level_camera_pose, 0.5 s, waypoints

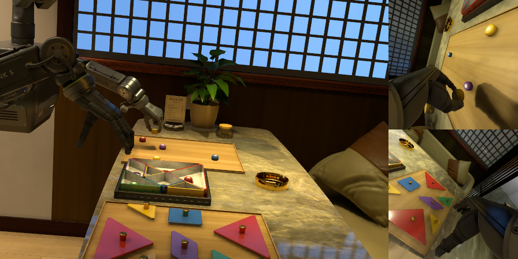R -158 275 937, 0 100 0, 100 0 2, 81, tips 13 -10 103, 18 89 104, 3 90 105, -11 90 102, -24 88 86. L -112 456 1839, 12 91 41, -96 0 30, 14, tips 13 -19 105, 12 -55 106, 6 -37 56, -8 -34 50, -18 -34 45. Base. Camera 539, 2 23 97, 100 -10 0
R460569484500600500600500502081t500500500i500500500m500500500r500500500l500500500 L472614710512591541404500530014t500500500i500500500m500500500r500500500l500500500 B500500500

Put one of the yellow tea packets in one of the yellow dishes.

R461569484500600500600500502081 L482612674509591541402500521000t501490498i502509498m499499499
